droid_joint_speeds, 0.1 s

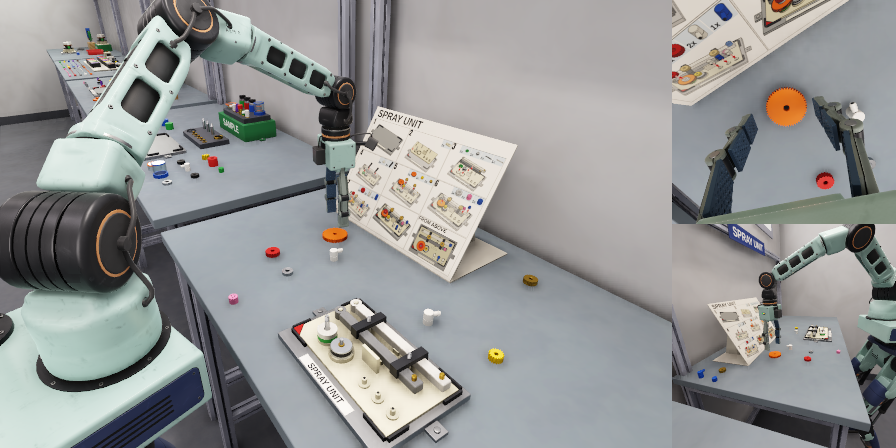R joints -36 54 -39 76 34 62 22, 612 137 67, -1 -1 -100, -49 -87 1, 75. Torso joints 380. Base. Camera -78 -480 525, 66 59 -47, 66 -75 -1

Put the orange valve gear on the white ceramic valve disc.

[0.00, 0.08, 0.07, 0.11, 0.05, -0.19, -0.03, 0.46, 0.000, 0.000, 0.000, 0.00]
